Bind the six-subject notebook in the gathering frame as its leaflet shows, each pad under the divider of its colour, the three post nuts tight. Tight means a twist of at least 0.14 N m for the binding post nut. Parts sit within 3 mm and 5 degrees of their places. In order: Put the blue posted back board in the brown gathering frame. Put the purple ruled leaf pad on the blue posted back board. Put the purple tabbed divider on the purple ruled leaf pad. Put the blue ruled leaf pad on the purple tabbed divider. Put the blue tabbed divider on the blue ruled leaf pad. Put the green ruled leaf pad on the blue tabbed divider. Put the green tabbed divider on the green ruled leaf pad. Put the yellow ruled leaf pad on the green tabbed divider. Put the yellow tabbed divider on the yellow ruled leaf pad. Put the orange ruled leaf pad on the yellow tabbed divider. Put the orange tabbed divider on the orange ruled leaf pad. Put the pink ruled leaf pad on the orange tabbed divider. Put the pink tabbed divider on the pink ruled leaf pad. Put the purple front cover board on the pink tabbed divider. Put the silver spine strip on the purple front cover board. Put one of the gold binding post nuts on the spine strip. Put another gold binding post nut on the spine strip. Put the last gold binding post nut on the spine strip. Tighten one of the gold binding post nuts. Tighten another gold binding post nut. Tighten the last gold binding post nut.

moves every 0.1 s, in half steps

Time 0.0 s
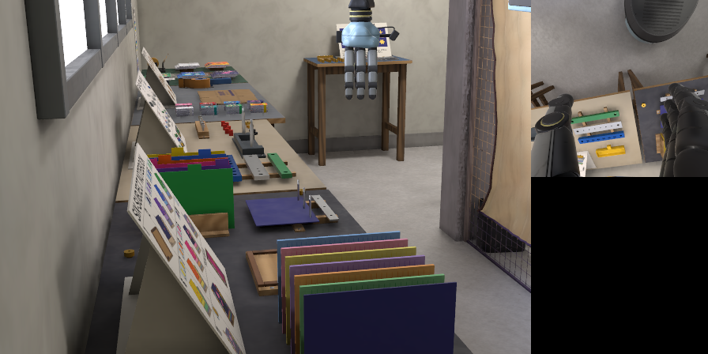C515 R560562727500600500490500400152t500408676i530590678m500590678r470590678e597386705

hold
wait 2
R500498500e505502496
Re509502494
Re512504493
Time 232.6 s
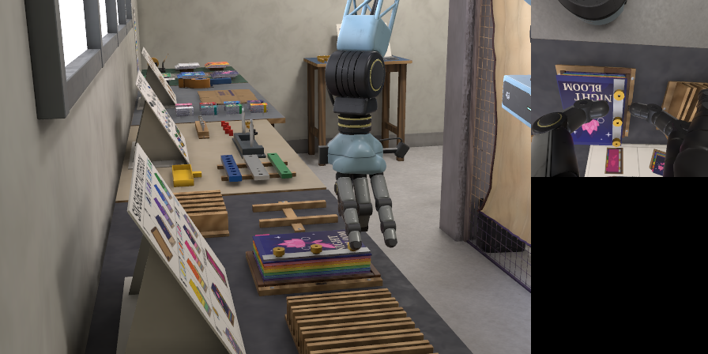C515 R535603554499600499515499401030t500472658i530624657m500525660r470624657e576438605

R500498500
hold
hold
Rt500498503m500503502
Rt500488511m500516512
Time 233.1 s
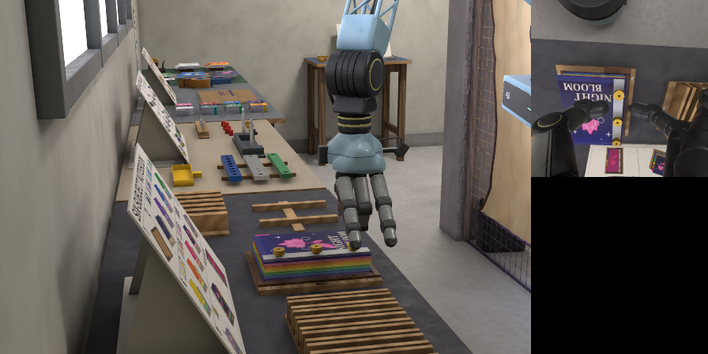C515 R535603554499600499515499401031t500471658i530624657m500526661r470624657e576438605

Rt500462521m500540520
Rt500449517m500550516
Rt500450507m500543506
Rm500523499
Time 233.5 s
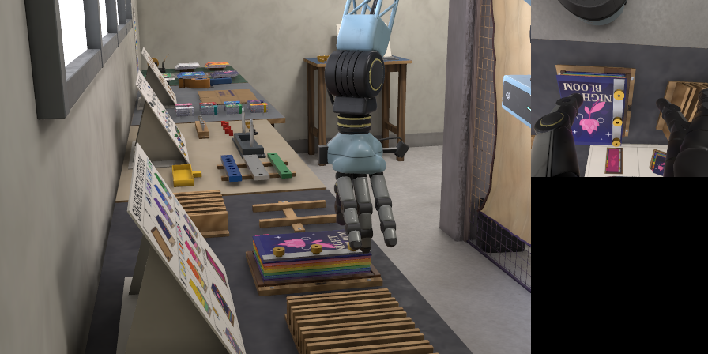C515 R535603554499600499515499401140t500417679i530624657m500581681r470624657e576438605

Rt500484496m500514497
hold
Rt500497499
R500500500501490498500t500502499m500497499
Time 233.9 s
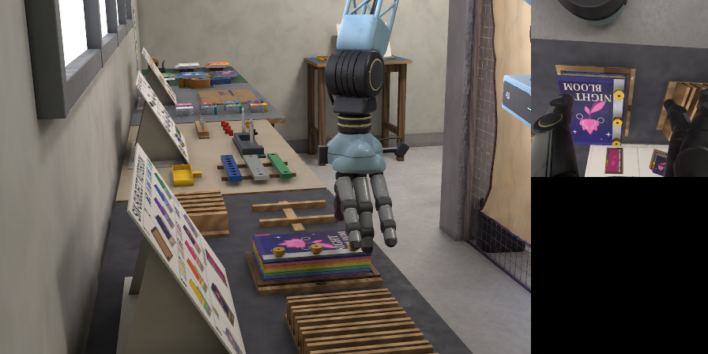C515 R535603554499600499515499401152t500408676i530624657m500590678r470624657e576438605

R500500500501474498500t500506500m500492500
R500502500501462498500t500509500m500490500
R499502502500458500500t500510500m500490500
R500502500500458500500t500510500m500490500
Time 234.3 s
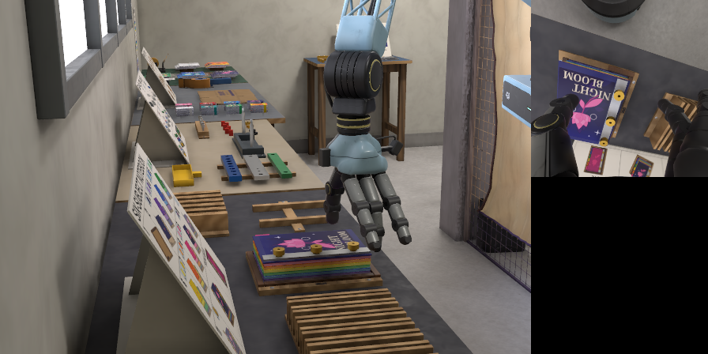C515 R535603554500600500541500409135t500419676i530624657m500577678r470624657e573440608

R500502500500458500500t500508500m500489500
R500502500500458500500t500507500m500489500
R500502500500458500500t500506499m500489500
R500502500498458499500t500507499m500489500e484512528
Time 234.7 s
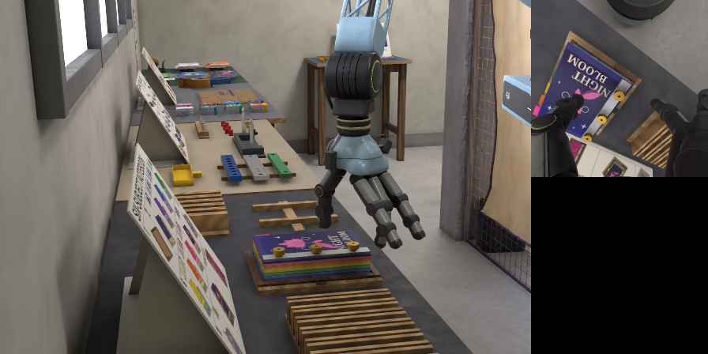C515 R535604554500600501567500426113t500427676i530624657m500563678r470624657e571441612

R500502500498458499500t500507499m500489500
R499502502499458502500t500508500m500489500
R500500500499458502500t500509500m500488500
R502502501500458500500t500509500m500488500
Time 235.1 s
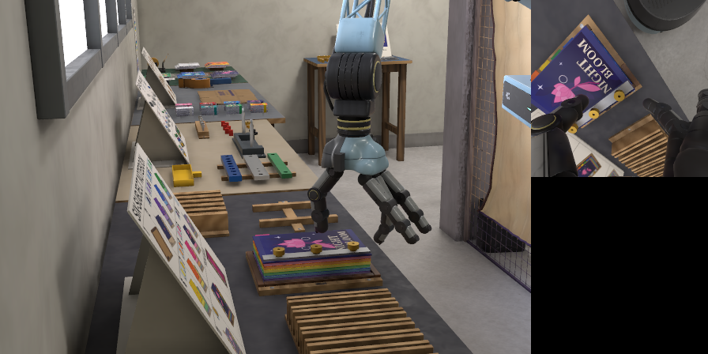C515 R535604554500600500586500450090t500436676i530624657m500550678r470624657e568443616

R500502500500460500500t500510500m500488500
R500502500500460500500t500510500m500489500
R501500498500458500500t500510500m500489500
R499502502500458500500t500509500m500488500
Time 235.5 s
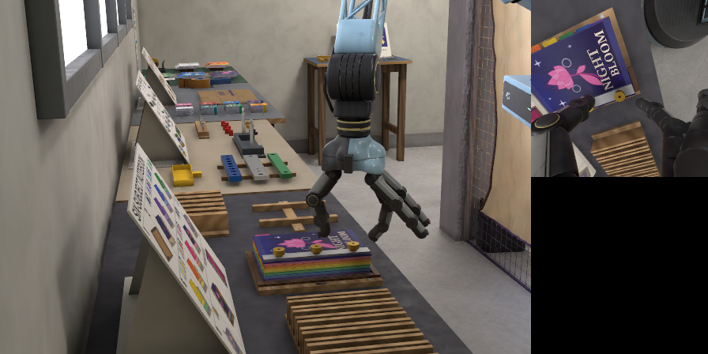C515 R535604554500600500597500478066t500447676i530624657m500536678r470624657e566446620

R500502500498458499500t500509500m500489500
R502502501500458500500t500510500m500494500
R502502501500458500500t500512500m500496500
R500502500500458500500t500512500
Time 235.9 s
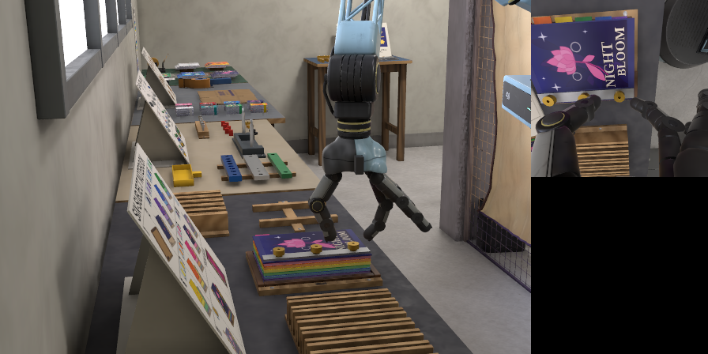C515 R535605554500600500600500508046t500458676i530624657m500528678r470624657e563448624

R500502500498458499500t500512500
R500502500498458499500t500508500m500499500
R500502500499458502500t500502499i500498502m500494498r500499501
R500502500499458502500t500502500i500501500m500499500r500500499
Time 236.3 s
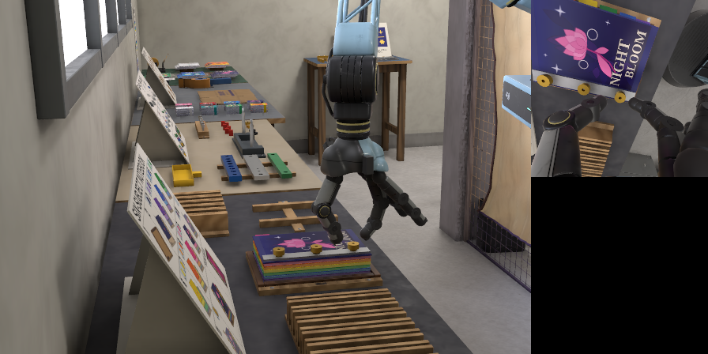C515 R535605554500600500593500538034t500466676i530624657m500524677r470624658e561451628

R502502501500458500500t500504500m500501500
R499502502500460500500t500503500i500499500m500499500r500501500
R498502499500460500500t500505499i500497503m500493498r500498502
R501502498500458500500t500502500i500501499m500501500r500501500
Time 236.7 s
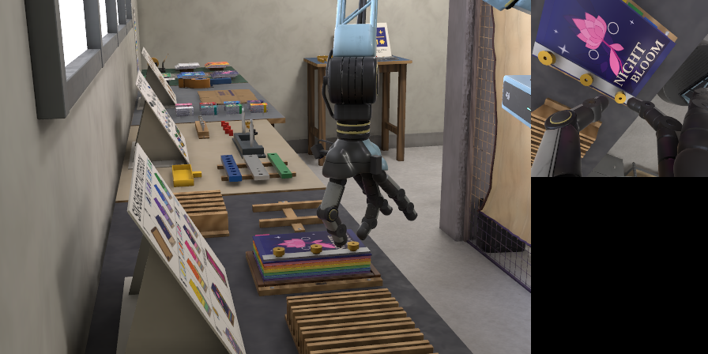C515 R535606554500600500577500563028t500470676i530621661m500522677r470623658e559454631

R502504501500458500500i500505496
R500506500500458500500i500504496r500501499e485520522
R500506500500458500500i500502498
R500504500500468500500
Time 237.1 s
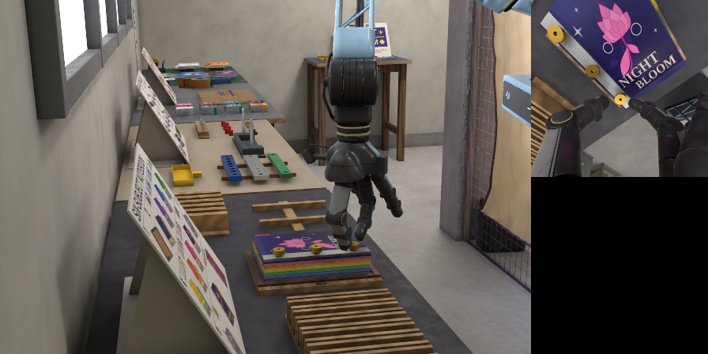C515 R535607554500600500557499582031t500471676i530624657m500526678r470624657e556458635

R502502501500484500500
hold
hold
hold
R501504503t500504500m500497500
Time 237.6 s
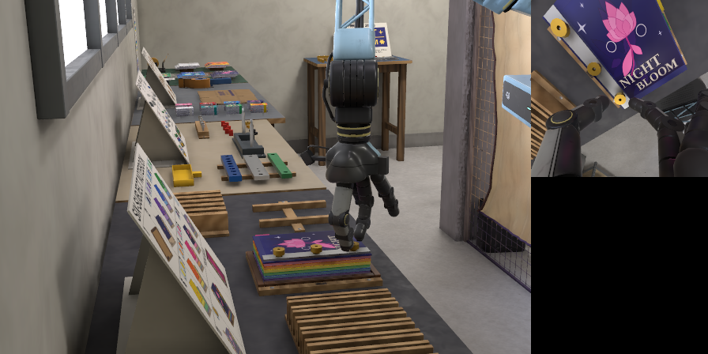C515 R535607554500600501552499586031t500471676i530625657m500526678r470624657e556459635

R501510503497500501500t500505500m500496500
R501510503t500505500m500496500
Rt500505500m500496500
Rt500505500m500496500
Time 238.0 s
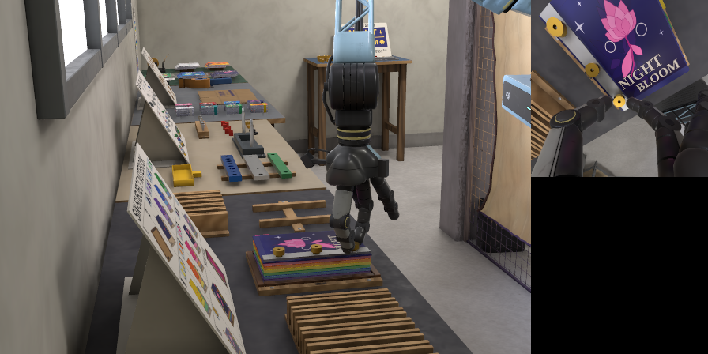C515 R535609555500600499551500586022t500476676i530625657m500522678r470624657e555460636

Rt500505500m500496500
Rt500505500m500496500
Rt500501500m500496500
Rt500502499i500499501m500497499r500499501
Rt500505498i500495505m500492497r500495505
R502502501500504500500t500508497i500493506m500489495r500493506
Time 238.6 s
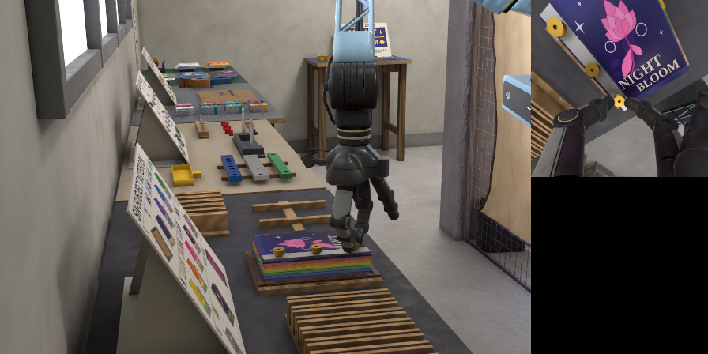C515 R535609555500600499551500586015t500480676i530623658m500518678r470624658e555459636

R502502501500510500500i500493506r500493506
R502500501500520500500t500508497i500492506m500489496r500492506
R502500501501530498500t500507498i500492506m500492498r500492506
R500500500501548498500t500505499i500493505m500495499r500492506
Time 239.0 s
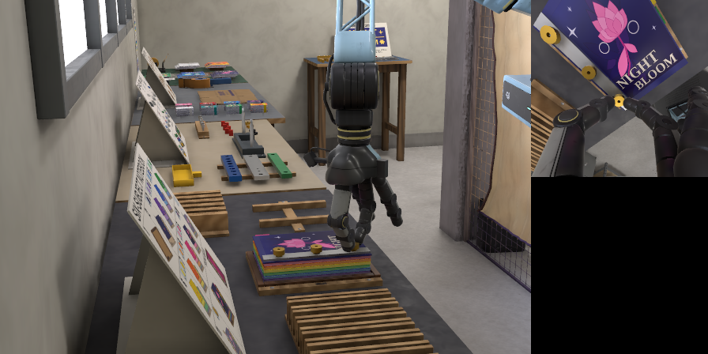C515 R536609555500600499562500578013t500480676i530614666m500516677r470614666e556458635

R500502500502564501500t500505498i500495503r500494504
R501502498502578501500i500498501r500498501
R501502498500582500500
R500502500501576498500i500498501r500499500
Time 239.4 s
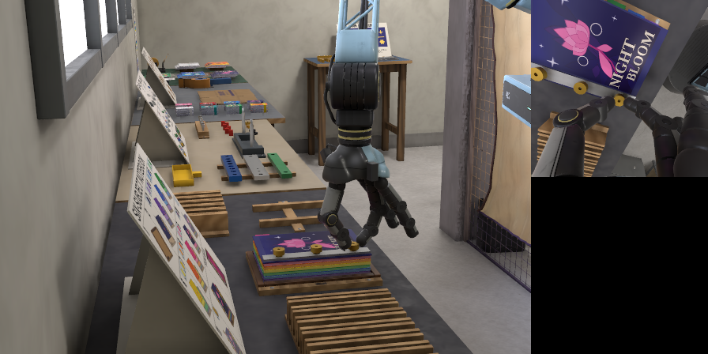C515 R536609554500600500593500537013t500480676i530609669m500517677r470609669e559453628

R502502501501562498500
R502502501500536500500
R502502501500514500500
hold
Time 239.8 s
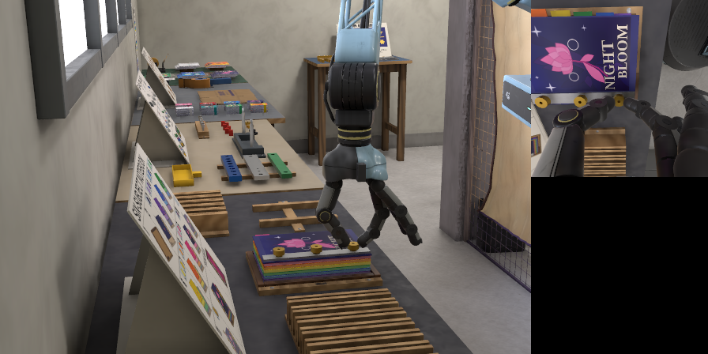C515 R536608554500600499600500508013t500480675i530607670m500517677r470607670e561451624

hold
R503502499500510500500i500502499r500502499
R503502499500524500500i500504497r500504498
R503502499500542500500i500506496r500506497
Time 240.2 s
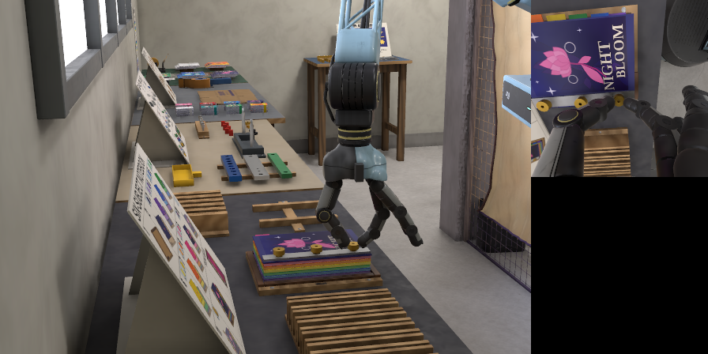C515 R536608554500600500600500500013t500480675i530609669m500517677r470610668e562450623

R503502499501560498500i500505496r500505497
R501502498501582498500i500504497r500503497
R501502498501598498500i500503498r500505496
R501502498500606500500
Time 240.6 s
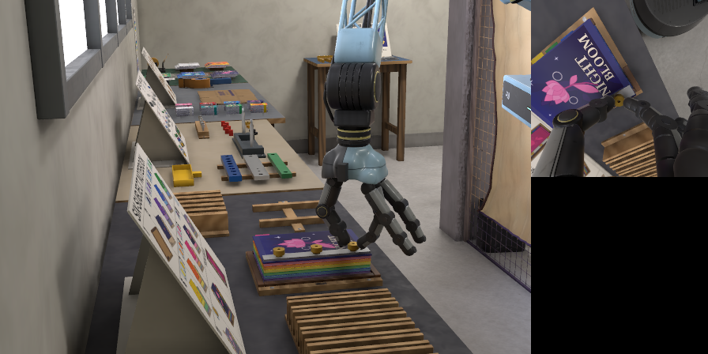C515 R535608554500600500585500447013t500480675i530614665m500516677r470612667e566446616

R501502498500608500500
R501502498501608498500
R499502497501610498500
R498500499503614499500
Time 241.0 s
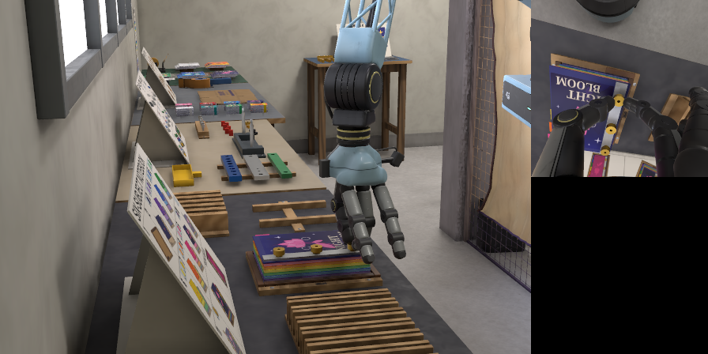C515 R535608554500600499523499403013t500480675i530616664m500516677r470618663e572442605

R500498500502616501500
R500498500500618500500
R500498500500620500500
R497500501501622498500
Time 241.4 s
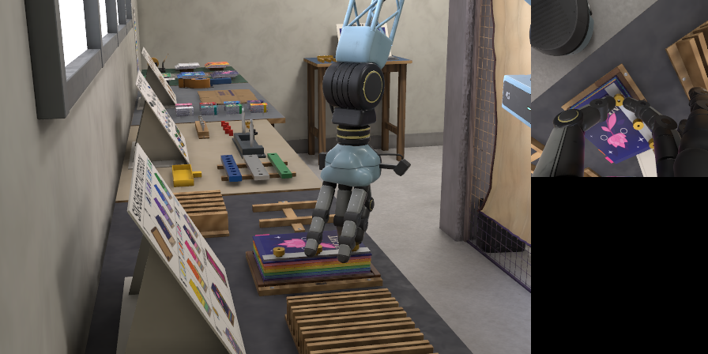C515 R535608554500600499442500418010t500482675i530616664m500516677r470618663e579440595

R498502499503624499500
R499504502502624501500m500496499
R501504503502624501500
R501506503500624500500
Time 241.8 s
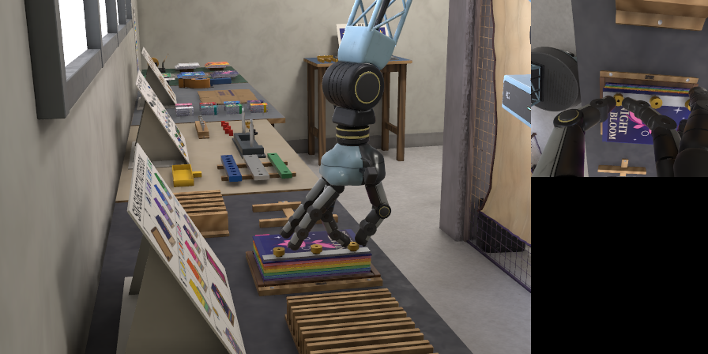C515 R535608554500600500400500494009t500482675i530616664m500514677r470618663e585439583

R501506503500624500500
R501504503502622501500
R501506503502620501500
R502506501502618501500
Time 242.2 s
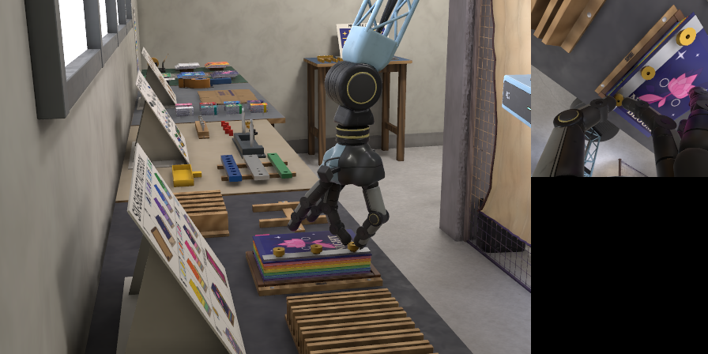C515 R535608555500600499424500565008t500482675i530616664m500514677r470618663e592440573

R502506504501616498500
R503506502501616498500
R502506501503616499500
R502506501502614501500
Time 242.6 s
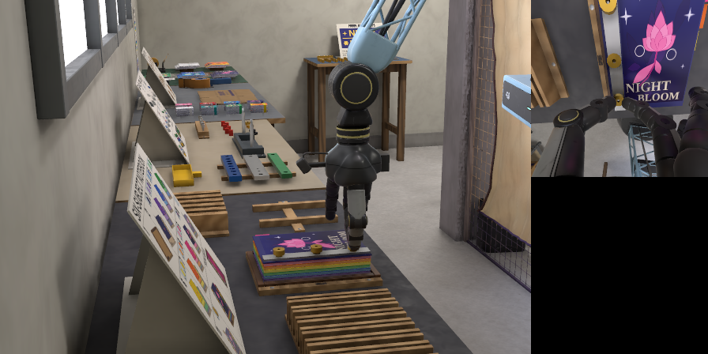C515 R535608555501600499509501600008t500482675i530616664m500514677r470618663e599443563

R502506501502610501500
R502506501503608499500
R502506501503604499500
R503506499503600499500
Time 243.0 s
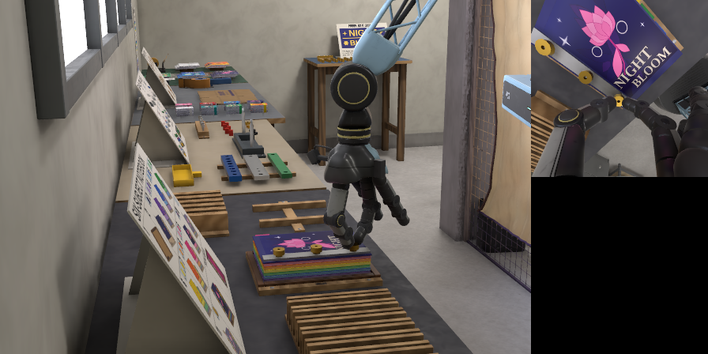C515 R536608555500600500576500565008t500483674i530616664m500514677r470618663e606448552

R502506501500590500500
R502506501500564500500
R502506501500536500500
R502506501501514498500
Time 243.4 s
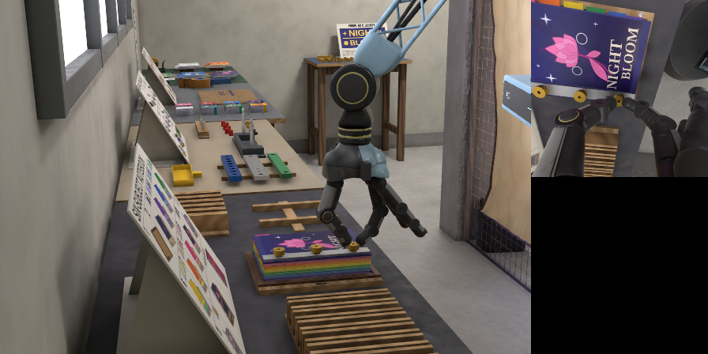C515 R536608554500600499598500521008t500483674i530616664m500515677r470618663e611451547

hold
hold
R502504501
R499502502t500501500i500502499m500498499r500502498
R499498502t500497501i500505496m500503500r500504496
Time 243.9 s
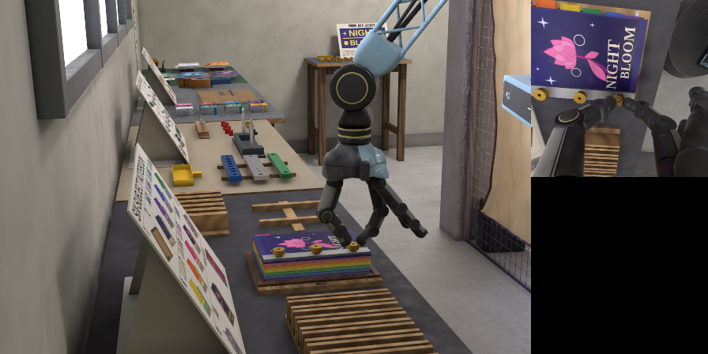C515 R536608554500600500598500519008t500483674i530616664m500515677r470618663e611451546

R499496502500492500500t500493502i500508494m500507501r500505496
R499498502500460500500t500492501i500507494m500508501r500507494
R499500502500424500500t500494501r500507494
R500500500500404500500
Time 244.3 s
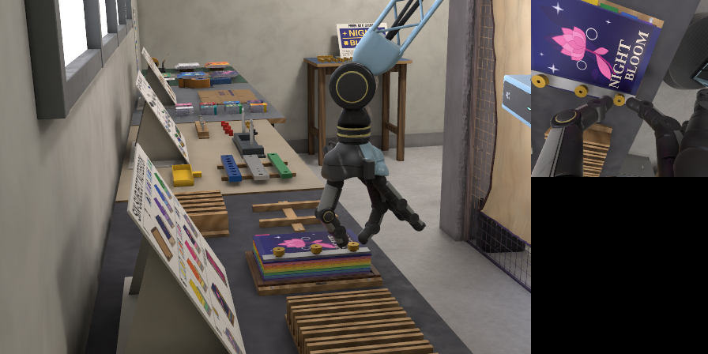C515 R535607554500600500590500545022t500477676i530624658m500522678r470623659e609449549

R500498500500398500500
R503500499500396500500t500499500
R500500500498396499500
R502500501498394499500
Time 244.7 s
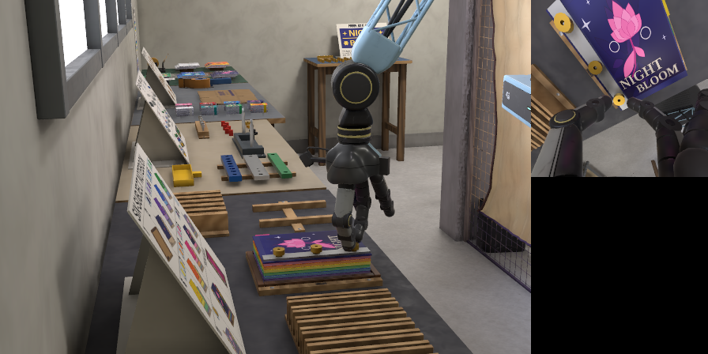C515 R535607554500600500545500590024t500475676i530625657m500523678r470625657e602444559

R500498500498392499500
R502500501500390500500
R500500500499388502500
R502500501498386499500
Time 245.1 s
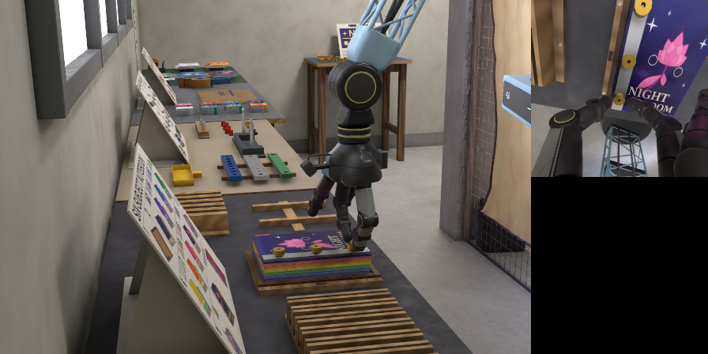C515 R535607554500600500459500591024t500475676i530625657m500523678r470625657e596441569

R501500503498384499500
R500500500498380499500
R500500500498378499500
R500498500500378500500
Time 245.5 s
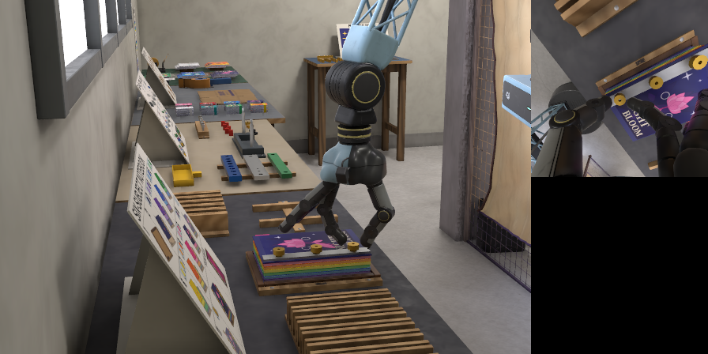C515 R536608554500600500408500538024t500475676i530625657m500523678r470625657e588439580

R499500502500378500500
R502500501498378499500
R502500501498378499500
R499500502498380499500
